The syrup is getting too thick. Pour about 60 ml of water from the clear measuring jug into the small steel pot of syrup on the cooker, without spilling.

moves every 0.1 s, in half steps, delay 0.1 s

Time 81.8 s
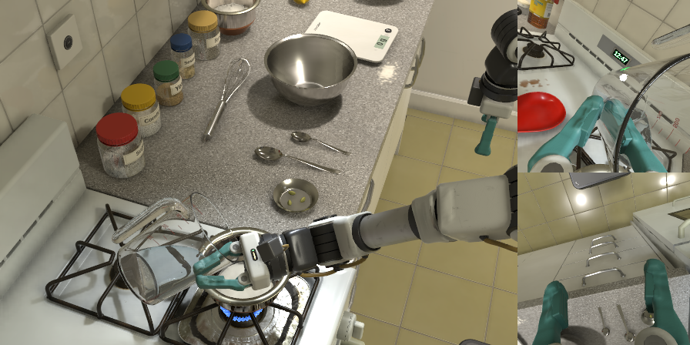C546 R593686454500600500465500406072e661595462 L473689383404509475474477594002e579634370

hold
hold
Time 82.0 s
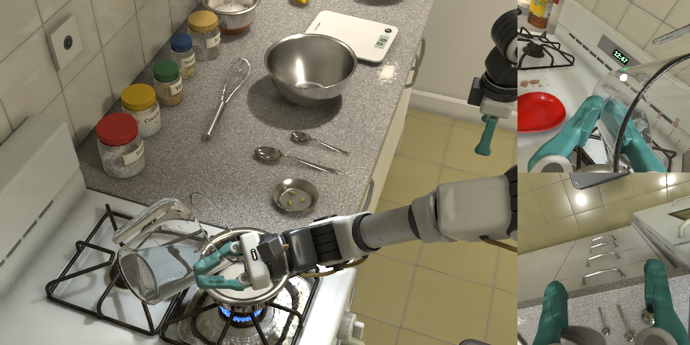C546 R593686454500600500465500406072e661595462 L473689383404509475474477594002e579634370

hold
hold
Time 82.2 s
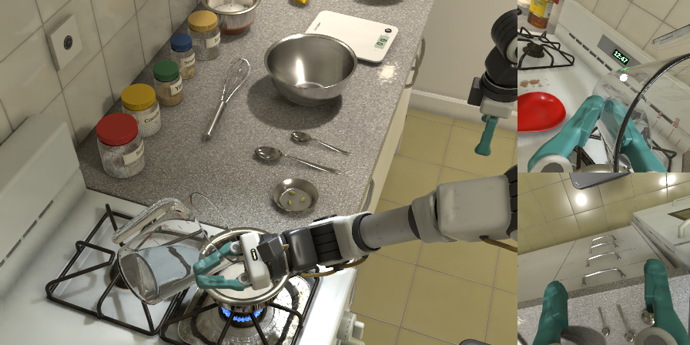C546 R593686454500600500465500406072e661595462 L473689383404509475474477594002e579634370

hold
hold
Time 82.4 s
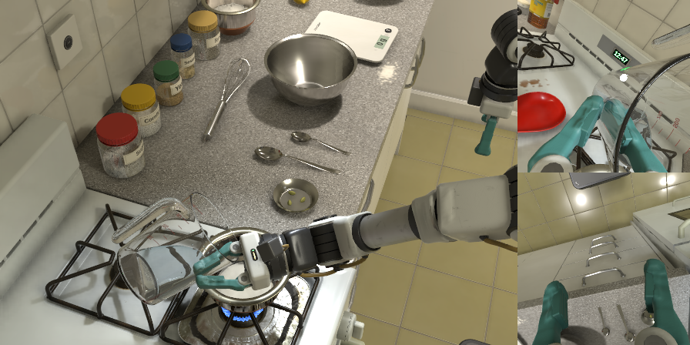C546 R593686454500600500465500406072e661595462 L473689383404509475474477594002e579634370

hold
hold
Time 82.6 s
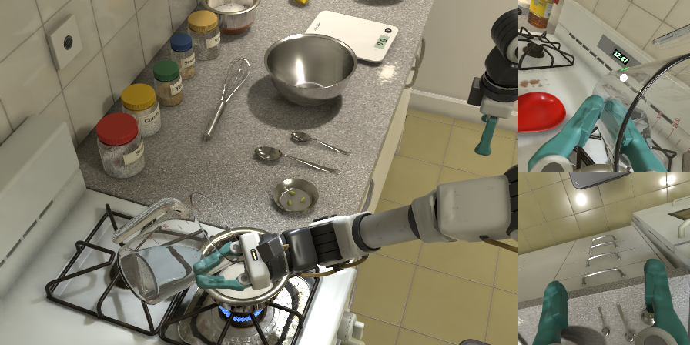C546 R593686454500600500465500406072e661595462 L473689383404509475474477594002e579634370

hold
hold
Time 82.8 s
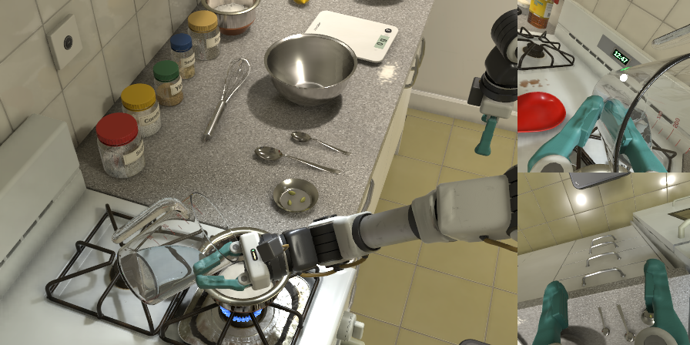C546 R593686454500600500465500406072e661595462 L473689383404509475474477594002e579634370

hold
hold
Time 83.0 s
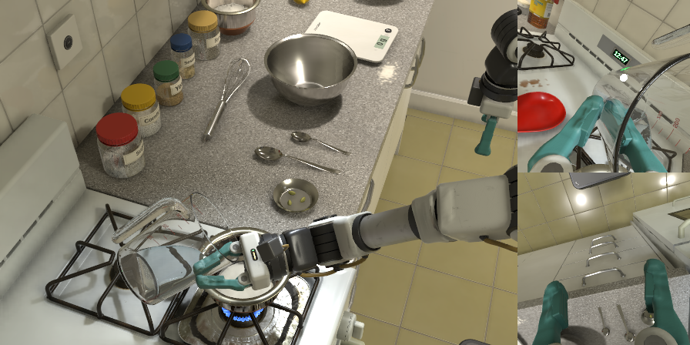C546 R593686454500600500465500406072e661595462 L473689383404509475474477594002e579634370

hold
hold
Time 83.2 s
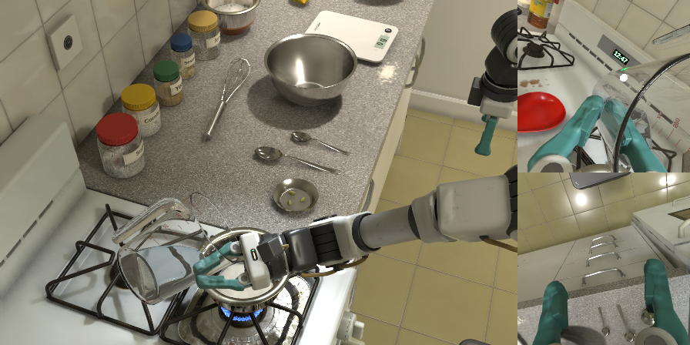C546 R593686454500600500465500406072e661595462 L473689383404509475474477594002e579634370

hold
L506492502498500509500
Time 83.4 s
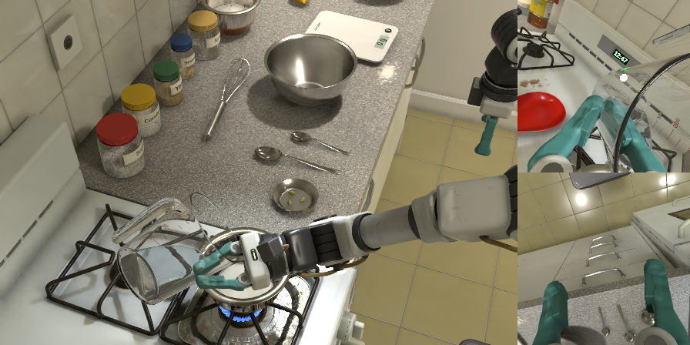C546 R593686454500600500465500406072e661595462 L473689383404509475474477594002e579634370

L509490502495498516500
L509490502494496521500
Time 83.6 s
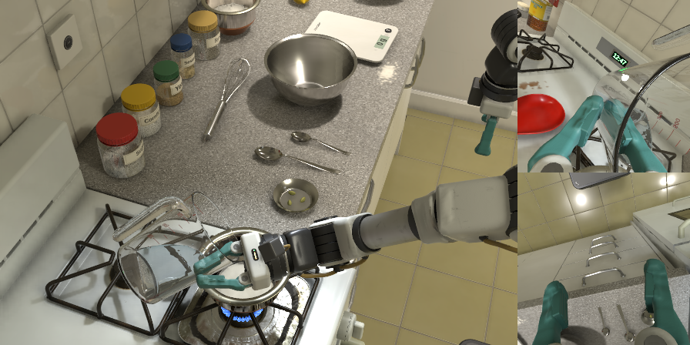C546 R593686454500600500465500406072e661595462 L474688383403506475474477594002e579634371

L508490503494496521500
L508490503494496518500
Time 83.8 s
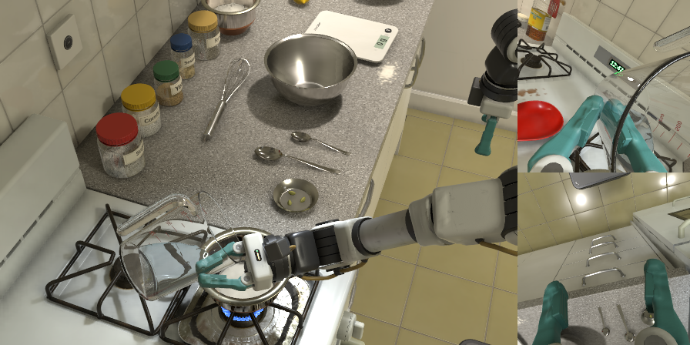C546 R593686454500600500465500406072e661595462 L474688383404498473474477594002e578636371

L508490503495498516500
L508490503495498516500
